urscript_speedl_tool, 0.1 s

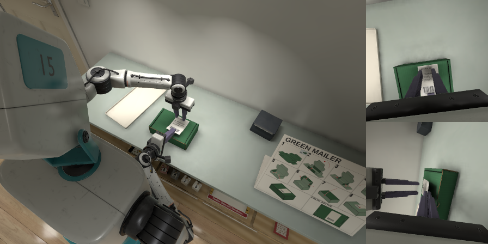R -38 886 547, 44 40 80, -19 92 -35, 0. L 2 869 625, 4 100 9, 88 0 -48, 30. Base. Camera 1776, 1 83 56, 100 -2 0

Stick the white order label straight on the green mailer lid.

speedl(in_tool([-0.002, 0.021, 0.010, -0.29, 0.00, 0.01]), a=5) # right
rq_move(255) # right
speedl(in_tool([-0.010, -0.001, 0.091, 0.00, 0.00, 0.00]), a=5) # left
rq_move(194) # left
set_base([0.000, 0.000, 0.00])
